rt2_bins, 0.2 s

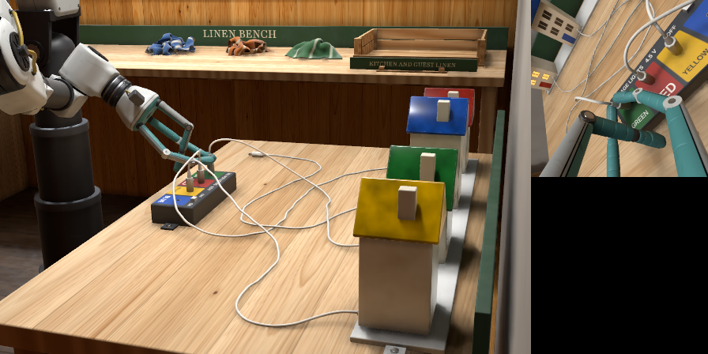R 359 -93 64, 79 4 -62, -62 -4 -79, 37, tips 0 53 154, 7 -7 196, -9 -7 196. Base. Camera 773 -1352 446, -22 93 -30, 97 22 -3

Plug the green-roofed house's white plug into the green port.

0 128 128 127 128 128 128 206 128 128 128 128 128 128 128 128 128 128 128 128
